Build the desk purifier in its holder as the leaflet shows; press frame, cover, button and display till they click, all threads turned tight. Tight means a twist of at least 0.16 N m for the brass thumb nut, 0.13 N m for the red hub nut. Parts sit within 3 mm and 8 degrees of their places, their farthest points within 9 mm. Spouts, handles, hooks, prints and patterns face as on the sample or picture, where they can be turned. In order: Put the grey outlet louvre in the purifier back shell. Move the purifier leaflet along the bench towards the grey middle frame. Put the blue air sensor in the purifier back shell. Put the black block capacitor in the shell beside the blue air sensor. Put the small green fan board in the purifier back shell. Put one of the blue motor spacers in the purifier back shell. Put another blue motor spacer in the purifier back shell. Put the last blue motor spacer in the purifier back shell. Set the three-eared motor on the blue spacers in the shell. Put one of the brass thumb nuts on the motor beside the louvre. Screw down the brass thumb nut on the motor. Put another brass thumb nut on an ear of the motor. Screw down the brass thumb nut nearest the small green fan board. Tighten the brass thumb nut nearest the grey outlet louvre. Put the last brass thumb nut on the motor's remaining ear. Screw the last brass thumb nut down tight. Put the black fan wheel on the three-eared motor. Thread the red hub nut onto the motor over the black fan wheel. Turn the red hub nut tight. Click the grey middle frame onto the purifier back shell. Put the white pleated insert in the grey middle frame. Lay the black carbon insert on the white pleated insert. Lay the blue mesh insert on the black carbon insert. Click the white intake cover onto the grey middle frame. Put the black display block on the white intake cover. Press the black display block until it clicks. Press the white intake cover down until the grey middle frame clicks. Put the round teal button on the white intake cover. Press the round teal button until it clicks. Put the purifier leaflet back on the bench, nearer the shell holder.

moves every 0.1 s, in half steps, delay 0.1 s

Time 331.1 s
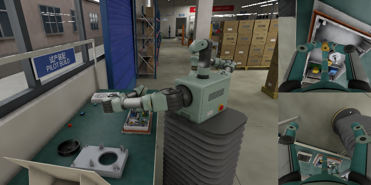C521 R610625594499600500476500403142t500418647i571541646m429541646e678583593 L502667534501600499427500432020t500519646i515492646m485493646e455607482

L500512497
L500512497
hold
L500498497i491507496m511509494
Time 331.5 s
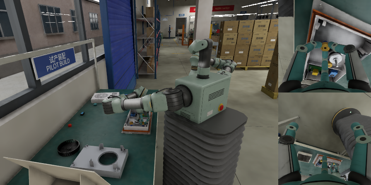C521 R610625594499600500476500403142t500418647i571541646m429541646e678583593 L502670534501600499427500432019t500519646i515492646m485493646e455609481

hold
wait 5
Lt500480490i482513489m519515488
L499500494502508501500t500473484i473518480m528519479
L499500494502546501500t500473483i472518479m528520478
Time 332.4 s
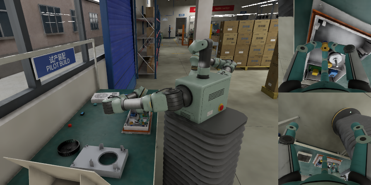C521 R610625594499600500476500403142t500418647i571541646m429541646e678583593 L502670534501600499427500432019t500519646i515492646m485492646e455609481

L499500494502590501500
L498500496500626500500i474518480
L498500496500634500500t500479489i480515486m522516485
L500498497500600500500t500493497i493506496m508506496
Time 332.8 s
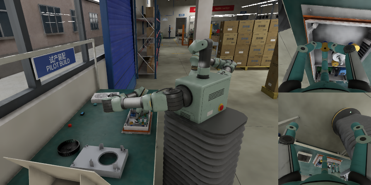C521 R610625594499600500476500403142t500418647i571541646m429541646e678583593 L502670534500600500410500455018t500518645i514492646m485492646e455606482

L500498497500556500500t500501500i501500500m499500500
Lt500502500i502499500m498499500
Lt500503500i502499500m498499500
Lt500504500i503499500m497498500
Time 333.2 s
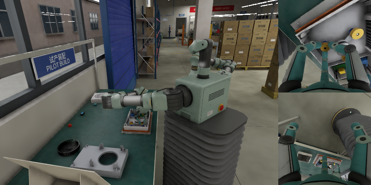C521 R610625594499600500476500403142t500418647i571541646m429541646e678583593 L502670534500600499400500508022t500520646i516490646m483491647e454602483

Lt500505500i506497500m494496500
Lt500503501m495497500
Lm497498500
hold
